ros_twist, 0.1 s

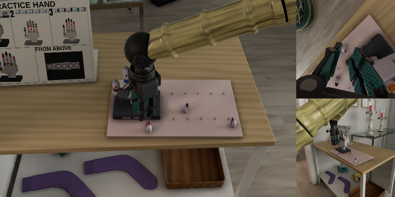R 727 -14 128, 1 -1 -100, 100 6 1, 27. Camera 156 228 869, 61 -27 -74, -42 -91 -1

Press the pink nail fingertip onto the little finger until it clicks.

twist: {linear: {x: -0.009, y: -0.002, z: -0.153}, angular: {x: 0.00, y: 0.00, z: 0.00}}
gripper: {position: 0.027}
